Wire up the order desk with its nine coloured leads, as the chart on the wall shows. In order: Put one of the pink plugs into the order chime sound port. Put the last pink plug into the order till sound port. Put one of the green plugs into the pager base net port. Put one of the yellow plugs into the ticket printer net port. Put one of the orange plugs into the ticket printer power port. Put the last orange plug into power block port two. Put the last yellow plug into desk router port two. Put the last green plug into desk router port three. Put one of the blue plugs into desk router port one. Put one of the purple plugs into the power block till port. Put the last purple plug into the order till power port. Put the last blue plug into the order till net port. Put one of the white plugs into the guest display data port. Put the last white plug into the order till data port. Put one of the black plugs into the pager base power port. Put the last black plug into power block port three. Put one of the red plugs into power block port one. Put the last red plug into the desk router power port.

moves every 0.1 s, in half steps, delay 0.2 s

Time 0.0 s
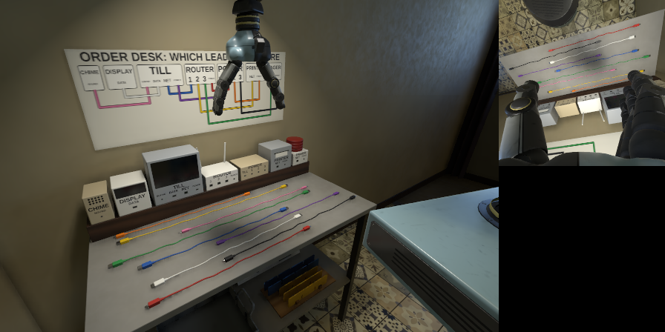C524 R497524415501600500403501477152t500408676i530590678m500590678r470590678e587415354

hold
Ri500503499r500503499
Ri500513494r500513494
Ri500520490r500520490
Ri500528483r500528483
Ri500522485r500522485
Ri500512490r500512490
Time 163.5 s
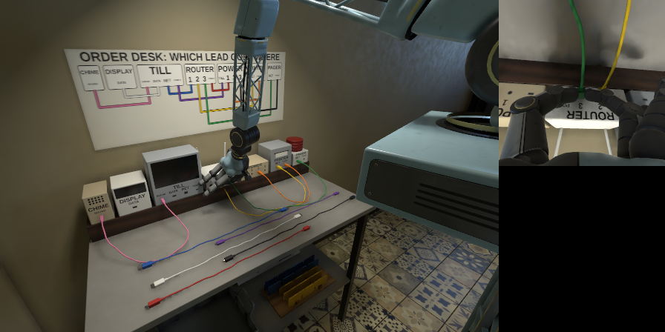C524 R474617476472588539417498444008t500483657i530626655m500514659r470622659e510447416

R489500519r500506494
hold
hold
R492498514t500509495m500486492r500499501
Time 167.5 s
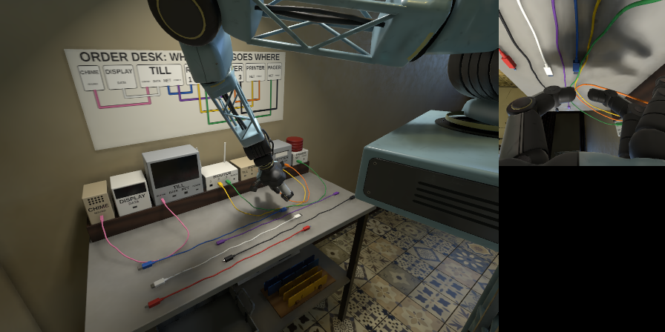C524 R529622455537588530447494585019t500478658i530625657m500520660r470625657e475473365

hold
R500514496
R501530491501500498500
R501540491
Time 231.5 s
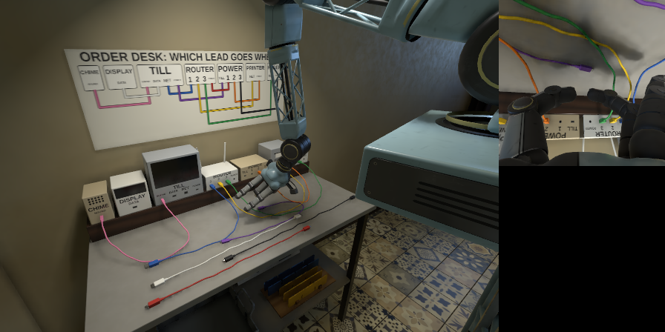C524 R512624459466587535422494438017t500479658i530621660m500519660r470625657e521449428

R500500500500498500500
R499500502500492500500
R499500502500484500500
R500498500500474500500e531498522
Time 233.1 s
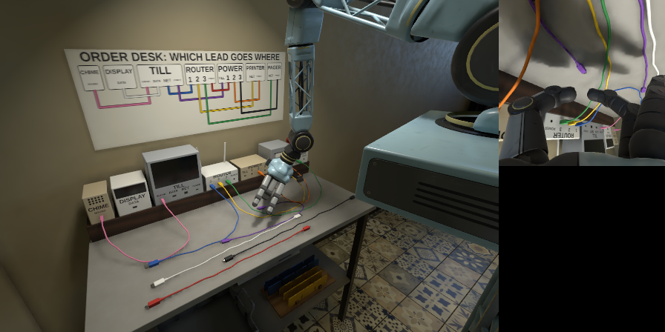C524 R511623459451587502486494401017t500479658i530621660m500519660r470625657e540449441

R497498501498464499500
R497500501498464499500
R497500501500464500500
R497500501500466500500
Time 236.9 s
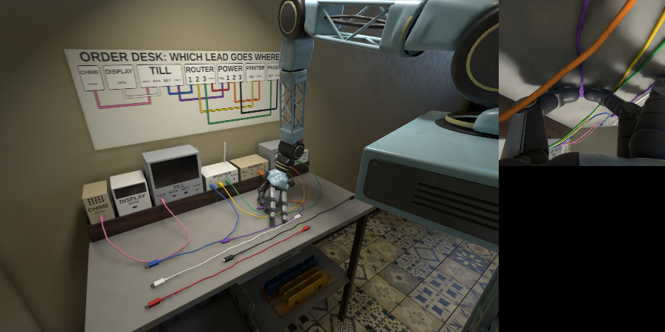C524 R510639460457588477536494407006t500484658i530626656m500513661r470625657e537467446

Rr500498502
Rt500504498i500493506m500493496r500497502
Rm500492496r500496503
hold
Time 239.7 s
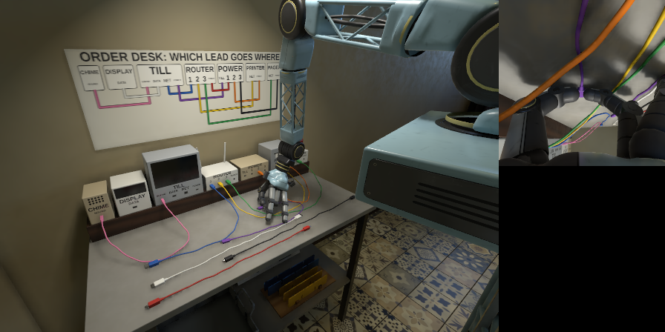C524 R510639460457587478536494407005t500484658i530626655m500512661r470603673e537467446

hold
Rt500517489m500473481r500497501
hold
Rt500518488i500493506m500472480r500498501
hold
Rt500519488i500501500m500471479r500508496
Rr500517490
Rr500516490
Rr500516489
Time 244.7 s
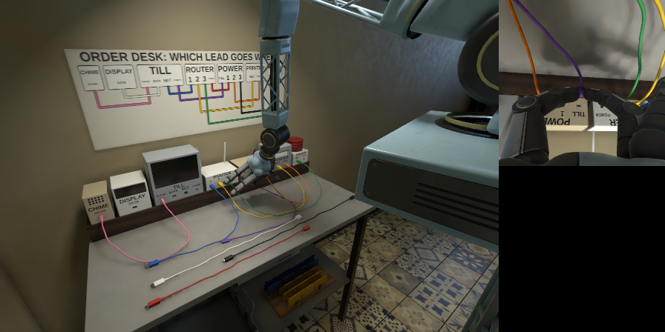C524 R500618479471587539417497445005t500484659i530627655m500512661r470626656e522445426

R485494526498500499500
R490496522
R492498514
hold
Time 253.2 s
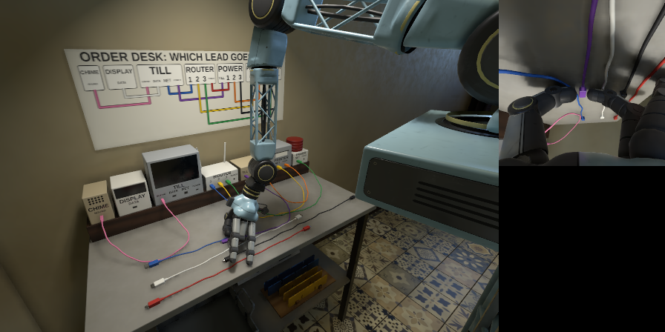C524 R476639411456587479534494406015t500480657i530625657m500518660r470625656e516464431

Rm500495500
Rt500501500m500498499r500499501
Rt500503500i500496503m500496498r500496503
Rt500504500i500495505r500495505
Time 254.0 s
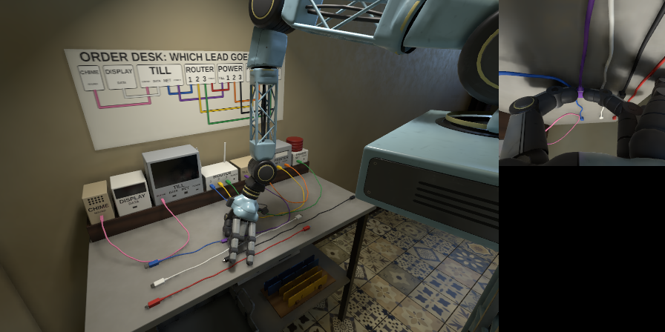C524 R476639410456587478535494406006t500482657i530624658m500512660r470621660e516464431

Ri500492506m500492496r500497502
Rt500506498r500499501
Rm500491495
Rt500507498i500492506m500490495r500498501
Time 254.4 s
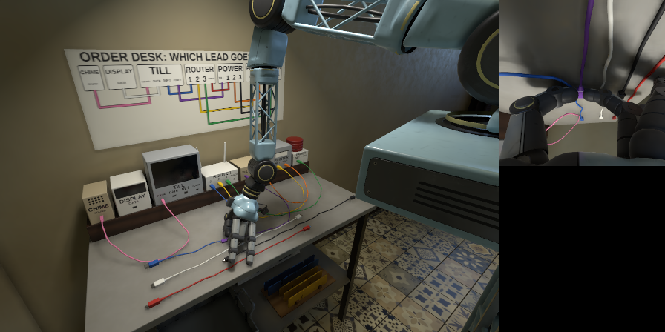C524 R476639410457587478535493407006t500482657i530623659m500511660r470618663e516464431

Rt500507497i500493506m500489494r500499501
hold
Rt500508496i500492506m500487493r500497502
Rt500509496r500499501
R498506499502500501500m500486492
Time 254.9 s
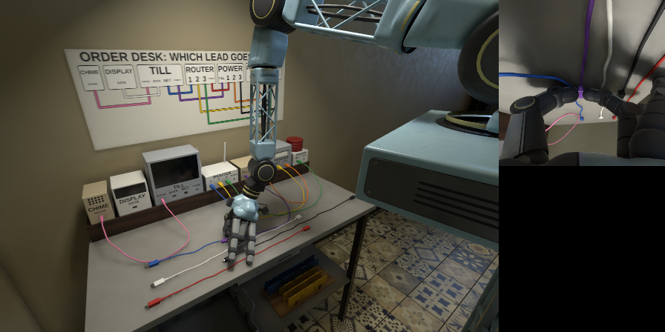C524 R476639410457587478535493406006t500482657i530621660m500511660r470617664e517464431

Rt500510495m500485491r500499501
Rm500484491r500499500
hold
Rt500511495m500483490
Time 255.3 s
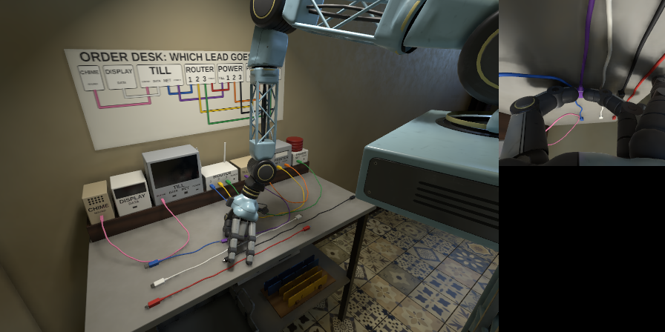C524 R476639410457588477535493407006t500482657i530621660m500511660r470616665e517464431

Rt500512494i500492506m500482489r500502498
hold
Rt500513494m500481488r500504497
Rt500513493m500480487
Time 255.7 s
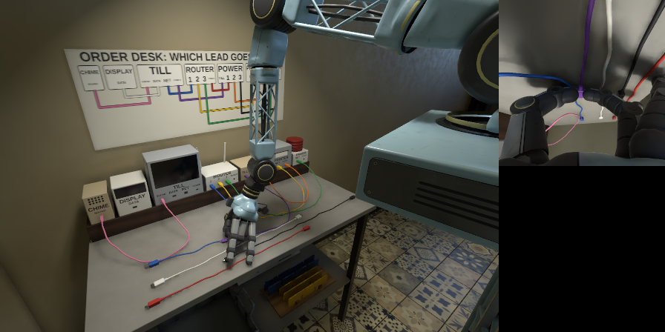C524 R476639410457588478535493407006t500482657i530621660m500511660r470608670e517464431

hold
Rt500514492m500478486r500504497
hold
Rt500515492m500477485r500503498
hold
Rt500516491m500476484r500502498
Rm500475483
hold
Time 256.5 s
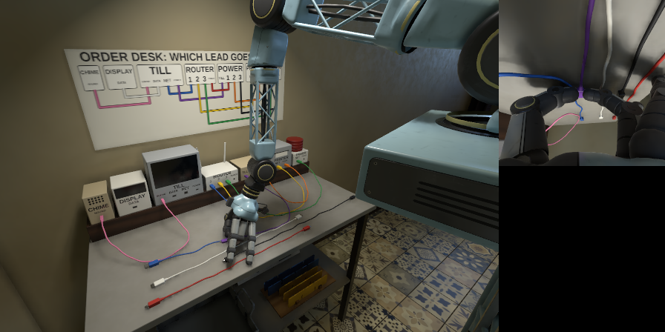C524 R476639410457588478535493407005t500483658i530620660m500512660r470610669e517464431

Rt500517490m500474482r500502498
hold
Rt500518489m500473480r500504497
hold
hold
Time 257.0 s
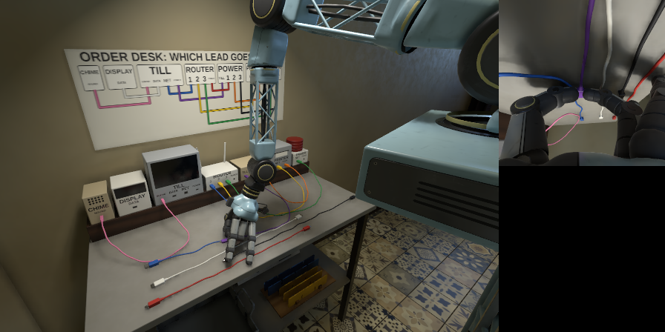C524 R476639410457588478535493407005t500483658i530620660m500512660r470603673e517464431

Ri500508493m500472480r500507496
Ri500511490
Ri500511490
Rt500518489i500505495r500506496
Ri500498502r500506495
Ri500498502r500506495
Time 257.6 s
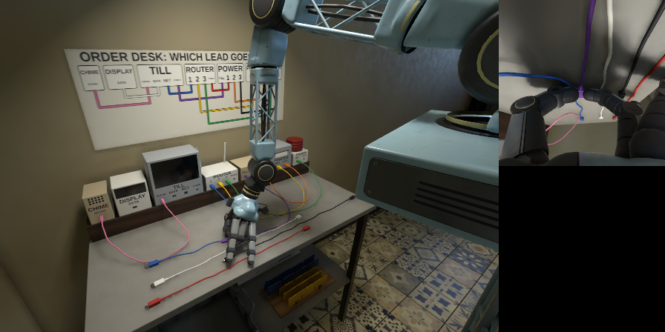C524 R476639410457587478535494406005t500483658i530630652m500512660r470607671e516464431

Rr500506495
hold
hold
R498480499
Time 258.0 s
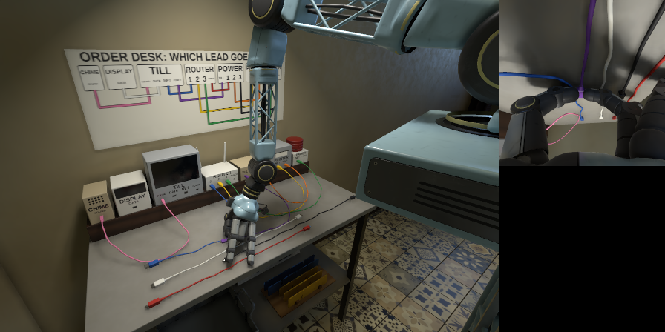C524 R476639410457587478535494406005t500483658i530627655m500512660r470609670e516464431

R497454501500502500500
R494434506500516500500
R493430508500530500500
R489438512500536500500
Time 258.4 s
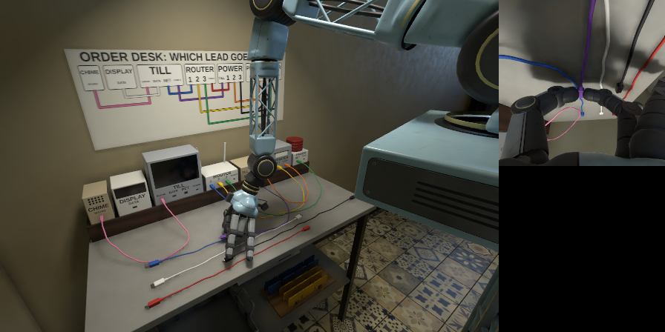C524 R476633411456587479533494406005t500483658i530627655m500512661r470609669e517459430

R487450515500536500500
R486458520501538498500
R484464523503538499500
R481470521503538499500
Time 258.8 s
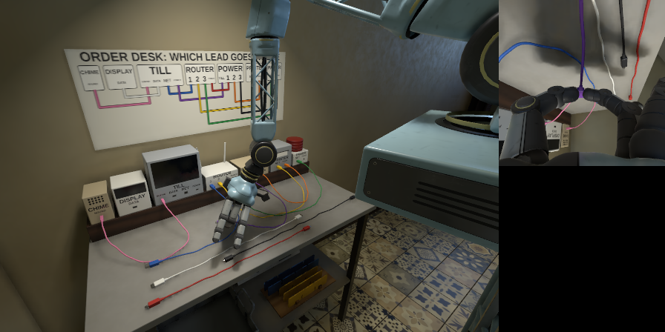C524 R474620414452588491507494400005t500483658i530627655m500512661r470609669e516446422

R479478525503538499500
R477484528503538499500
R474488529503536499500
R474492529503538499500
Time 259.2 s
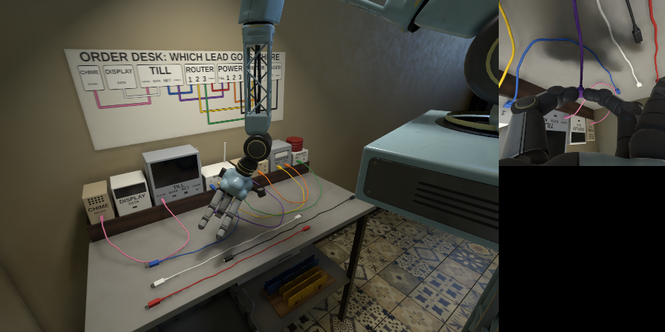C524 R470615419453588506479495402005t500483658i530627655m500511661r470609669e512439413

R475494532501538498500
R475498532501538498500
R474500533503538499500
R472502532503538499500
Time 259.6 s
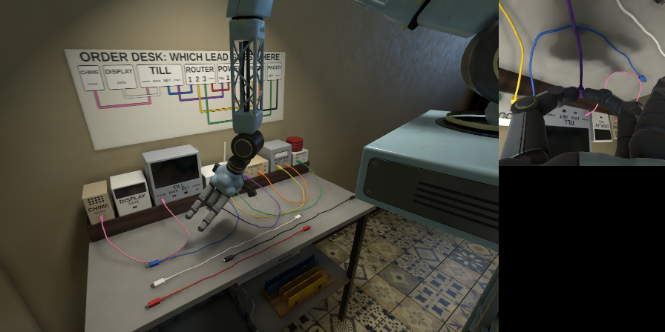C524 R464613426457588519453496412005t500483658i530627655m500511661r470609669e506437404

R471504534501538498500
R468506539501538498500
R467510546504536498500
R466514547504532498500
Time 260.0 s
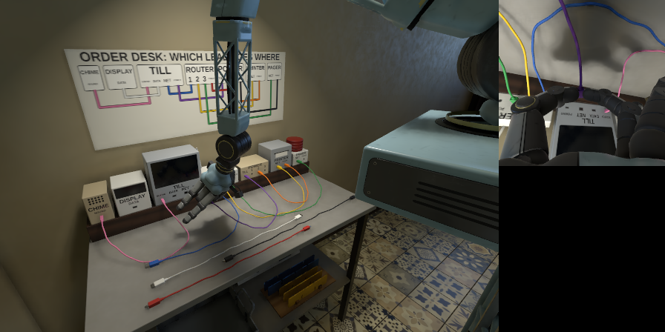C524 R459614434464588530430496429005t500483658i530627655m500511660r470609669e499439395

R465518549501526498500
R470518548
R478518538
R488510521
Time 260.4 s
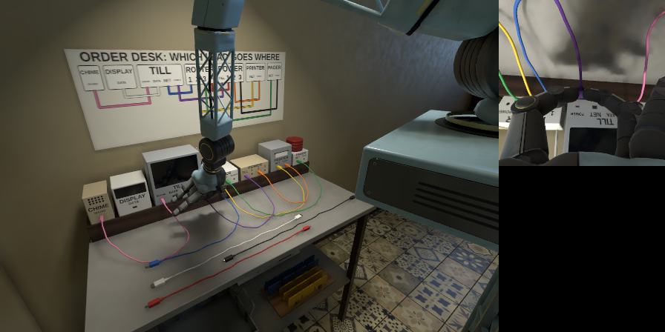C524 R451617444473589538416498445005t500483658i530627655m500511660r470609669e491445386

hold
R502498501502500501500
hold
R500500500
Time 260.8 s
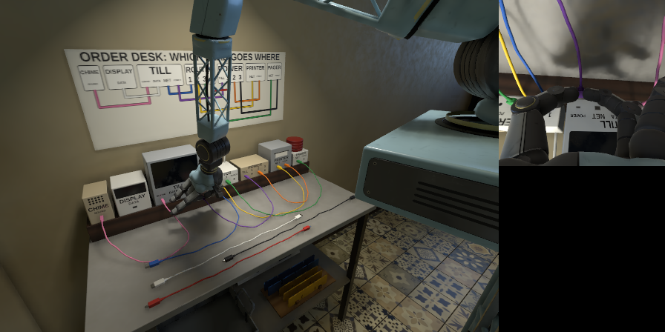C524 R449619448473588538416498445005t500483658i530627655m500511660r470609669e490449388

Ri500500499
hold
Ri500501499
Ri500504496
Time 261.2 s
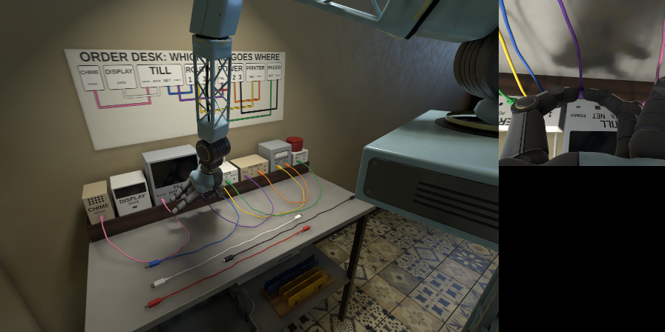C524 R449619448473588538416498445005t500483658i530625656m500511660r470609669e489449387

hold
Ri500503497
Ri500503497
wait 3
R497496510
R492492518
R488490525500502500500
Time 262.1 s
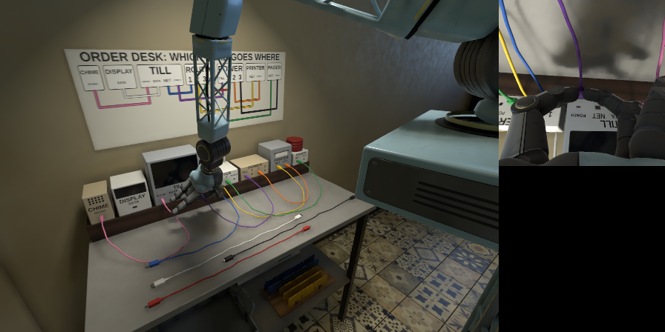C524 R449619448473588538416498445005t500483658i530625657m500511660r470609669e489449387

R486490529
R485492526
R488496521
R493498512
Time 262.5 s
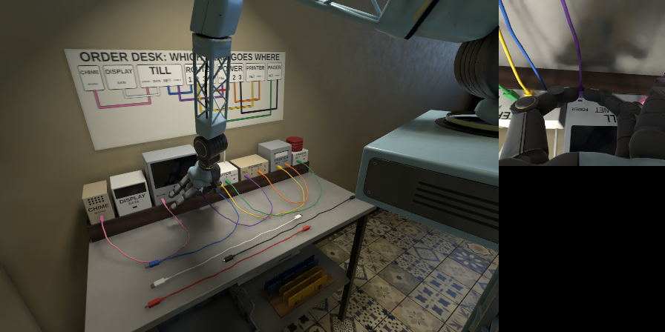C524 R446617454473588539416498446005t500483658i530625657m500511660r470609669e490449389

R495500504
R498500503
R498500503
hold
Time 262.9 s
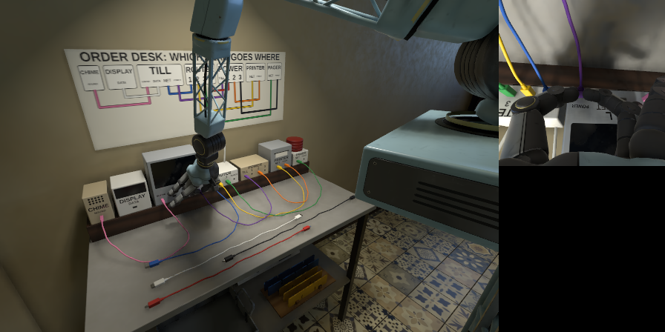C524 R445617456473588539416498446005t500483658i530625657m500511660r470609669e490450390

hold
R498500503
R497500505
hold
hold
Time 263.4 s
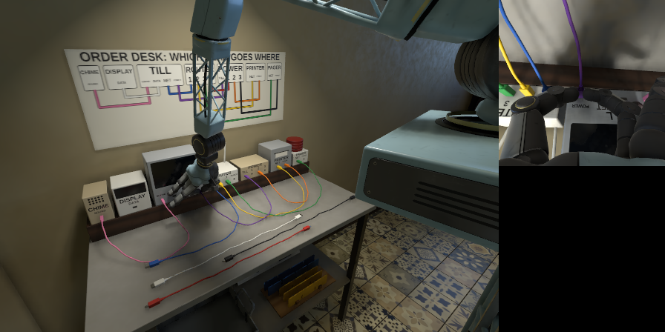C524 R445617457473588539416498446005t500483658i530625657m500511660r470609669e490450390

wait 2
R499498502
hold
R498498503
R500500504
R500502504
hold
R501498503
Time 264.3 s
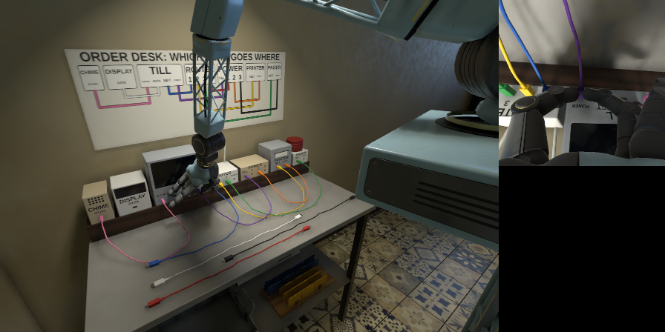C524 R445617457473588539416498446005t500483658i530625657m500511660r470609669e490450391

Rr500507495
R499498502
hold
Rr500506495
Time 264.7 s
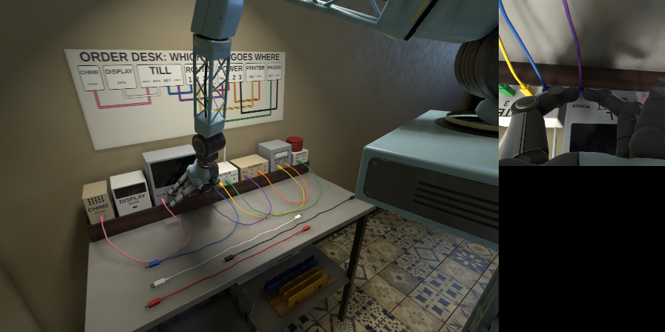C524 R445617457473588539416498446005t500483659i530625657m500511660r470612668e491450391

R498498503r500506495
R493496512r500506495
R488496521
R488496521
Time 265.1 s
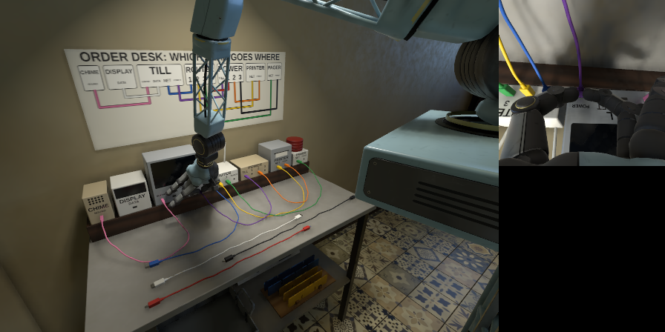C524 R445617457473588539416498446005t500483659i530625657m500511660r470618663e490450391

hold
hold
Rr500506495
hold
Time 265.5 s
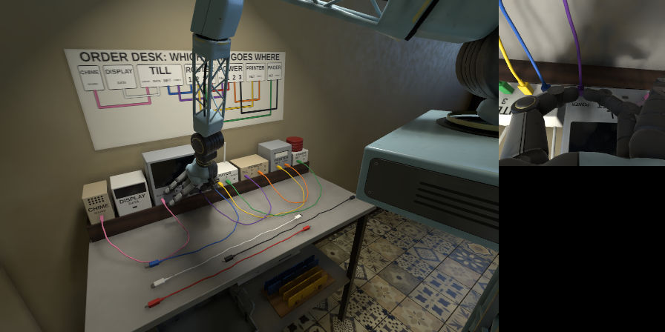C524 R444616458473588538416498445005t500483658i530625657m500511660r470622660e491451391

hold
R494498510500500500500r500505494
R493498512500498500500
Rr500506494
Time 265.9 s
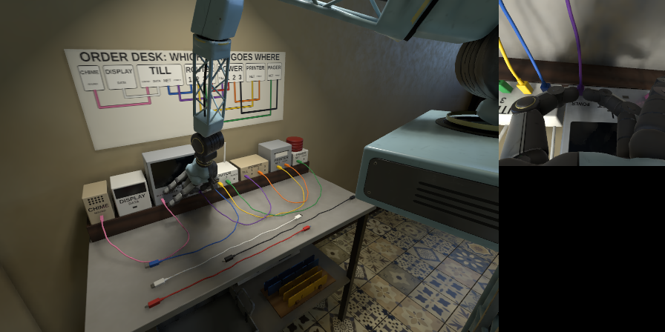C524 R444616459473588538417499445005t500483659i530625657m500511660r470624657e491451392

hold
hold
R499498506t500510494i500501499m500485491r500499501
R500498504t500501500i500501500m500499500r500496504
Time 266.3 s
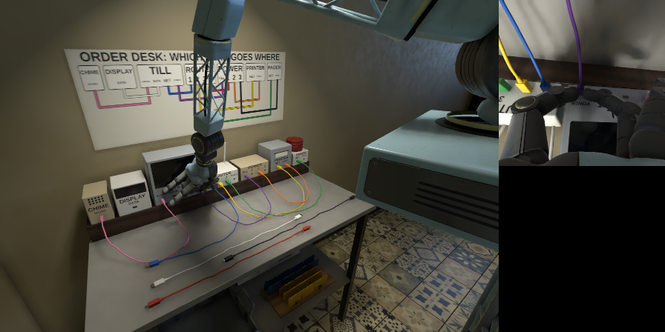C524 R443616459473588538417499444005t500483659i530625657m500511660r470629653e491451393

R502500501t500499500m500501500
R504498498r500498502
R508490491t500498500m500501500
R512480479i500499501m500502500r500498502
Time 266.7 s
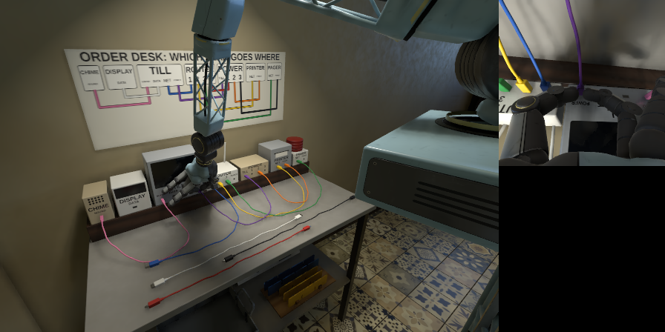C524 R443616459473588538417499444006t500483659i530625657m500512661r470628654e491451392

R526464455500498500500t500495500i500500501m500506500
R536458433500492500500t500494500m500508500
R521464422499480502500t500497499r500499501
R503480423499470502500
